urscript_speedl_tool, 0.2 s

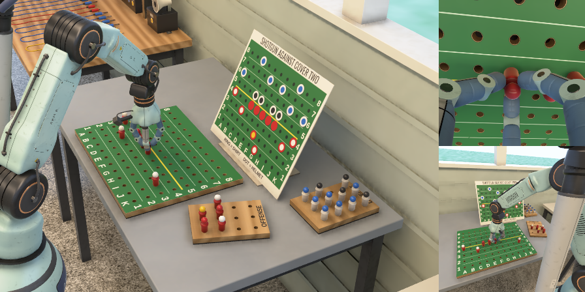R -209 1034 1597, 0 100 5, -5 -5 100, 16, tips 0 -16 145, 14 8 145, -15 8 145. Base. Camera 1092, 0 55 84, 100 -1 0

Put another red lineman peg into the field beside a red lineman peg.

speedl(in_tool([0.002, -0.001, 0.001, 0.00, 0.00, 0.00]), a=5)
rq_move(200)
set_thumb([0.000, -0.016, 0.005])
set_index([0.012, 0.010, 0.002])
set_middle([-0.009, 0.007, 0.003])
set_base([0.000, 0.000, 0.00])
